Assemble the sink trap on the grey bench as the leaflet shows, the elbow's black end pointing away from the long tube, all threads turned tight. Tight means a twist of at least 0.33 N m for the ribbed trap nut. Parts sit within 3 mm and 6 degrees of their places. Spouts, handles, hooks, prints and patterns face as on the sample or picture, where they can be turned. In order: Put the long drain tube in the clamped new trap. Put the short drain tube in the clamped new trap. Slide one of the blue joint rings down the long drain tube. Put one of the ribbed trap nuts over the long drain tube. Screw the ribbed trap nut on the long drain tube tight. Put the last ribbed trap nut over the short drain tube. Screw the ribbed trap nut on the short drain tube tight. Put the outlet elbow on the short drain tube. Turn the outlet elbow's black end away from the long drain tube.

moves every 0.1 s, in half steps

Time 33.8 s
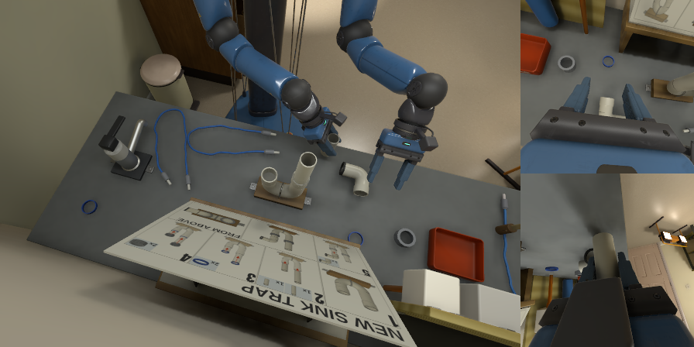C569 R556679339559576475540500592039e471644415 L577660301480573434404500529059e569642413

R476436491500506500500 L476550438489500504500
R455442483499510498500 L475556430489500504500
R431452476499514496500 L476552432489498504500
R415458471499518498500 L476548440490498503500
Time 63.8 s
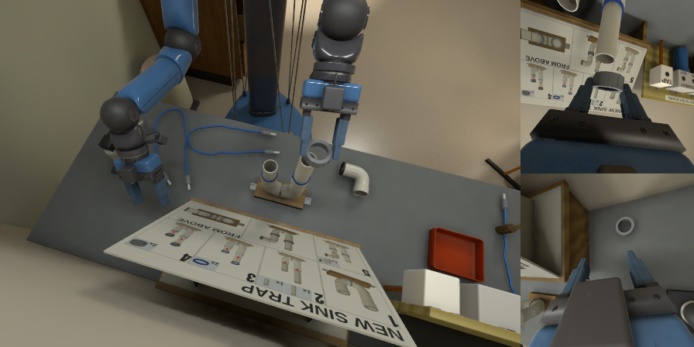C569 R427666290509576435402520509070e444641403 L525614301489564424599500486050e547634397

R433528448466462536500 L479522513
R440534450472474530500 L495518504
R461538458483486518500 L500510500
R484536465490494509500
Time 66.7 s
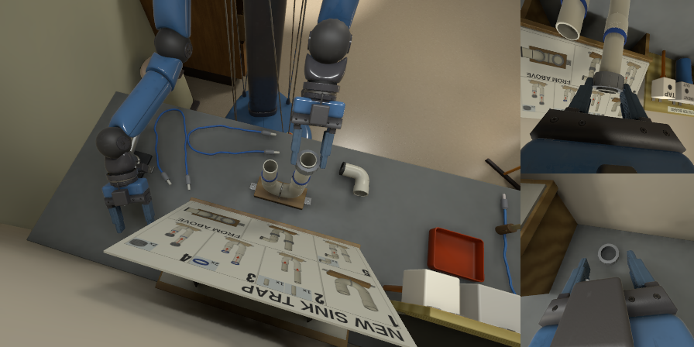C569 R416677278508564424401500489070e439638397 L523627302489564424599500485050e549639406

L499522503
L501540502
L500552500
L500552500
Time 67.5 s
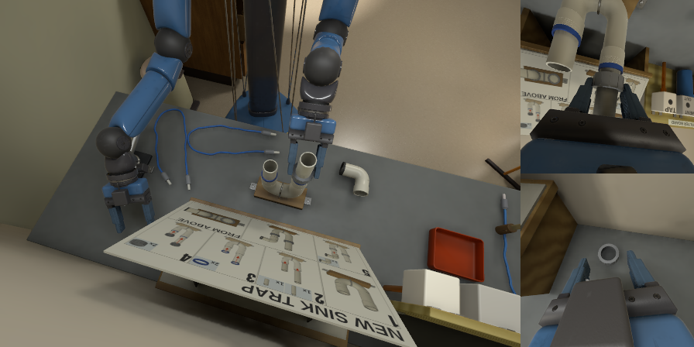C569 R416677278508564424401500489070e439638397 L523643302488564424599500485050e551643414

hold
hold
L500502500
L501504497
L502504499
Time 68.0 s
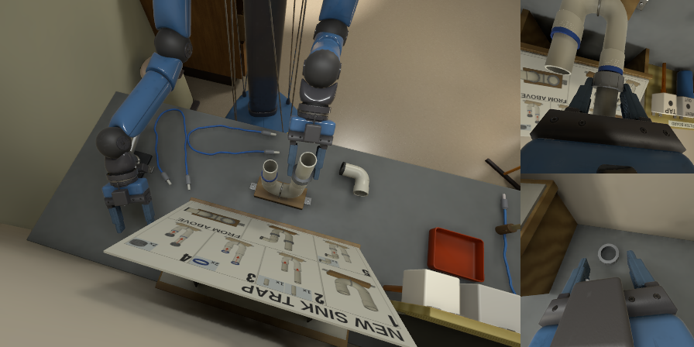C569 R416677278508564424401500489070e439638397 L523644302488564424599500485050e552643414

L500502500
L500502500
L500504500
L501504502
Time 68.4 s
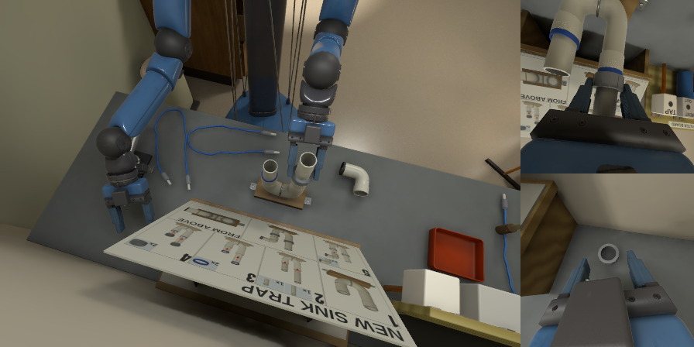C569 R416677278508564424401500489070e439638397 L523645302488564424599500485050e552643414

L501504502
L501504502
L501504502
L500504500
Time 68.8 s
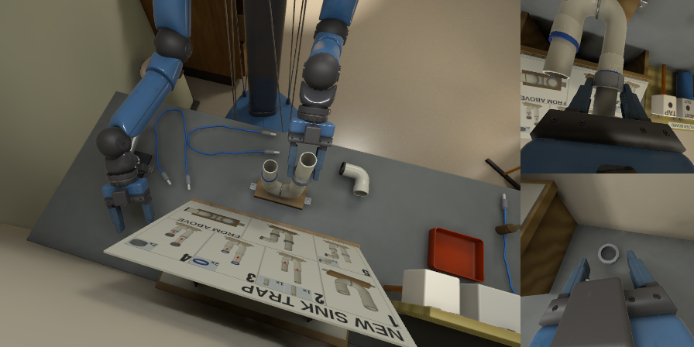C569 R416677278508564424401500489070e439638397 L524646302488564424599500485050e552643415

L500504500
L499506503
L499508503
L500506500
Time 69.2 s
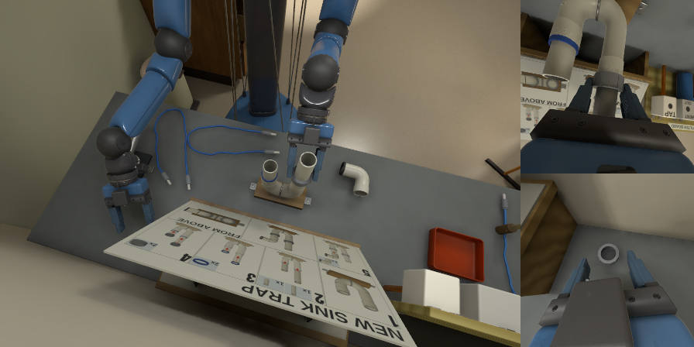C569 R416678278508564424401500489070e439638397 L523647302488564424599500485050e552643416

L500508500500502500500
L498502501500512500500
L498502501500528500500
L496504501500550500500
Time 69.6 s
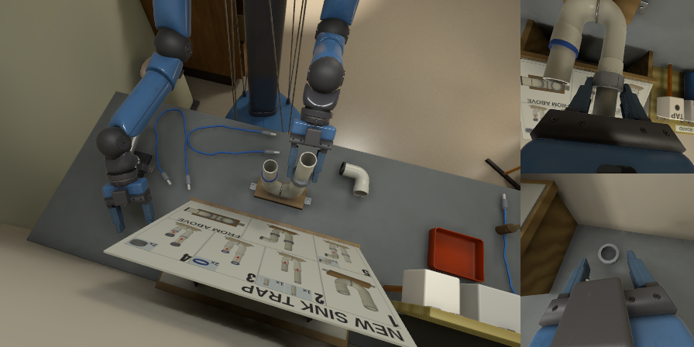C569 R416677278508564424401500489070e439638397 L523648302480564426597500474050e553643416

L495504504502566499500
L495504504502574499500
L496504506500578500500
L496504506500578500500
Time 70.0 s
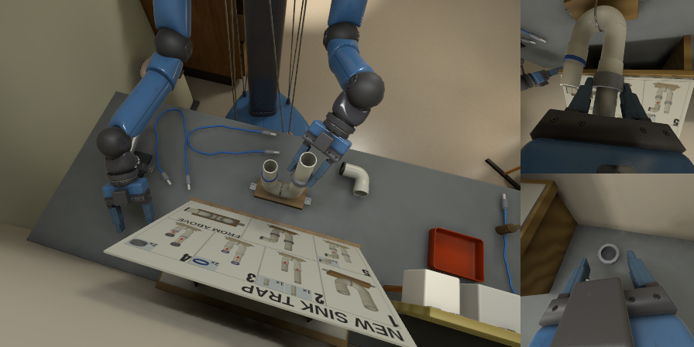C569 R416677278508564424401500489070e439638397 L522648303445564447569500428050e559641408

L496504506502578499500
L496504508499578498500
L496504508499578498500
L496504508499576498500
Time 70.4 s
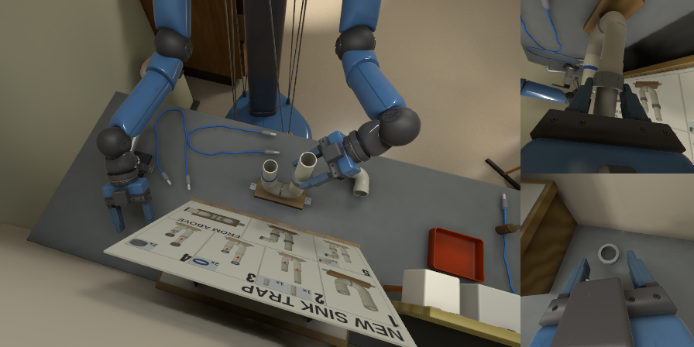C569 R416677278508564424401500489070e439638397 L522648304424564487517500401050e563630389

L498504507499572498500
L500504506499556498500
L499504504499538498510
L499502504500520500500
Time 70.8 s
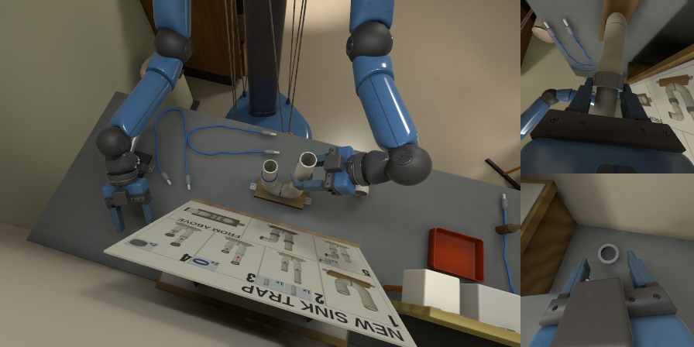C569 R416678278508564424401500489070e439638397 L522648305426564520474500403050e563615373

hold
hold
hold
hold
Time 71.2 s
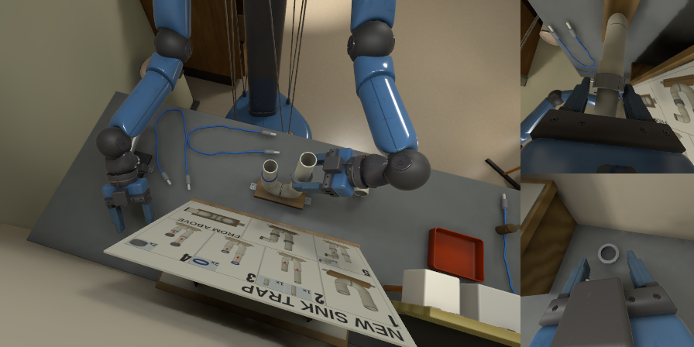C569 R416678278508564424401500489070e439638397 L522648305426564522472500404060e563614372

hold
hold
L499500498499486498500
L499500498499470498500
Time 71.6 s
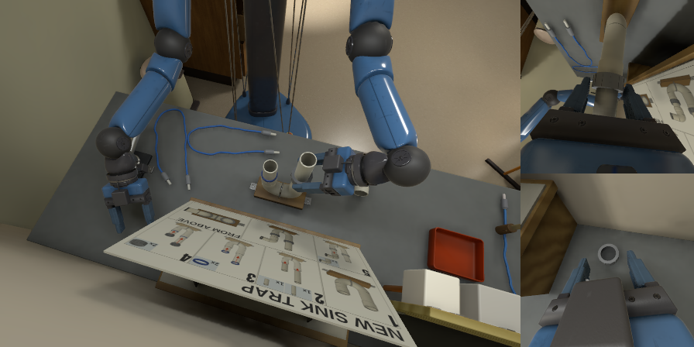C569 R416678277508564424401500489070e439638397 L521648305426564518476500403060e563616374

L499500498500450500500
L501498496501432502500
L501498496501422502500
L501498496500420500500
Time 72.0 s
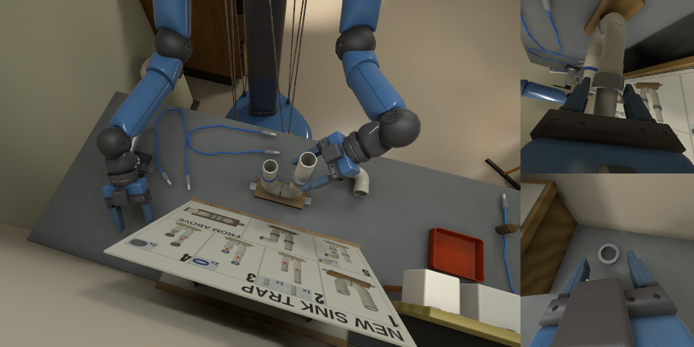C569 R416677278508564424401500489070e439638397 L522648304427565477530500405060e563631391

L501498496500420500500
L503498495500420500500
L503500495500420500500
L504500494498420501500
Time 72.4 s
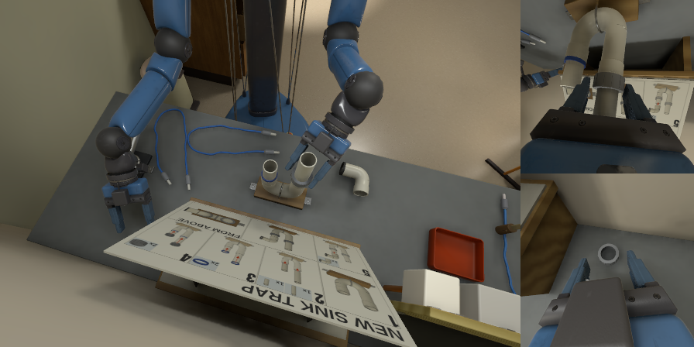C569 R416677278508564424401500489070e439638397 L522648303454565439580500439060e558641409

L505498496498422501500
L506498498500420500500
L508500498500420500500
L508500499500420500500
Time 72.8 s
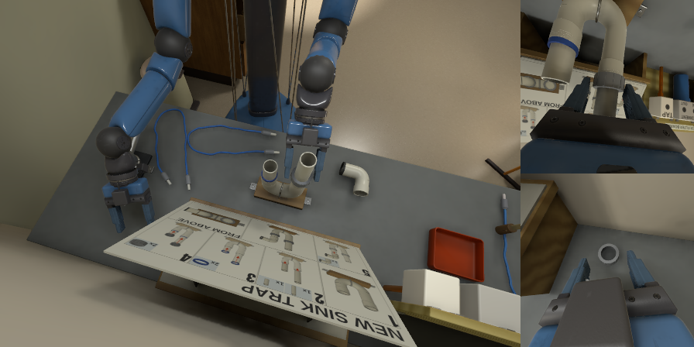C569 R416677278508564424401500489070e439638397 L523648302496564424600500495060e552643416

L508498499500418500500
L508498499500418500500
L507498502500420500500
L508498504500418500500
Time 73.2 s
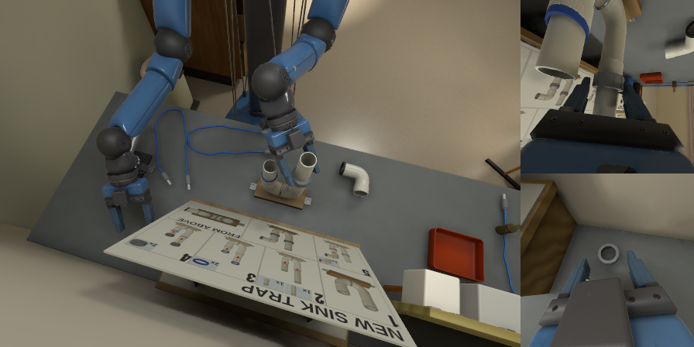C569 R416677278508564424401500489070e439638397 L525648302541565435584500554060e540638407

L506498504500418500500
L506498504500420500500
L504498505500424500500
L502498506500428500483
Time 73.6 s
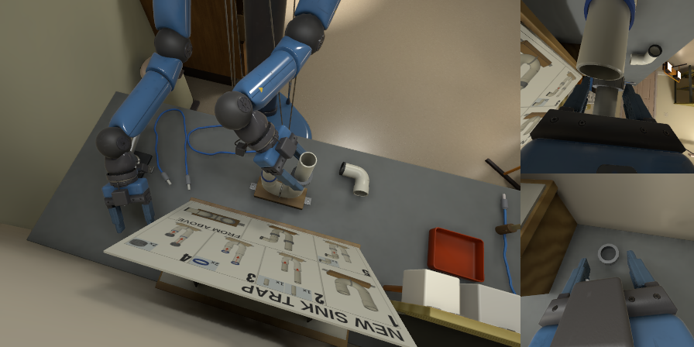C569 R416678278508564424401500489070e439638397 L526648303571564469540500592060e528623391

L502500506501444502500
L504500505501462502500
L504500505500480500500
hold
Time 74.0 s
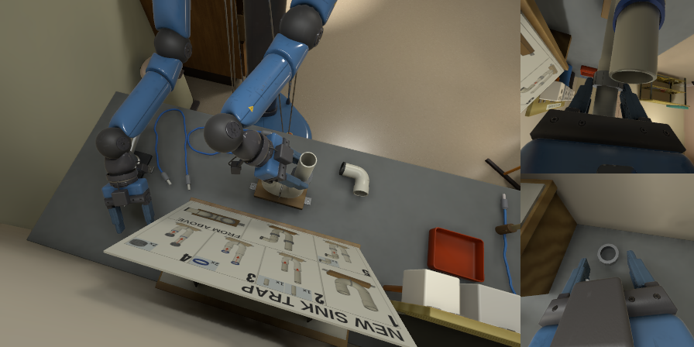C569 R416678277508564424401500489070e439638397 L526647304576564488515500599050e523610380

L503500501501512502500
L502500499501528502492
L501500497500548500500
L501500497500564500500
